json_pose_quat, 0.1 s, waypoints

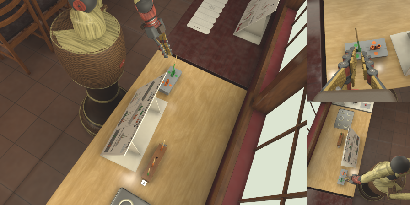R 441 62 187, 55 -10 -83, -22 -98 -3, 11. Base. Camera 607 -678 1021, -12 46 -88, 92 38 7
{"arm": {"position": [0.441, 0.062, 0.187], "rotation": [0.020, 0.950, -0.110, 0.290], "gripper": 0.011}, "base": [0.000, 0.000, 0.000]}

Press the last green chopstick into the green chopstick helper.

{"arm": {"position": [0.445, 0.061, 0.186], "rotation": [0.021, 0.951, -0.110, 0.288]}, "base": [0.001, 0.000, 0.000]}
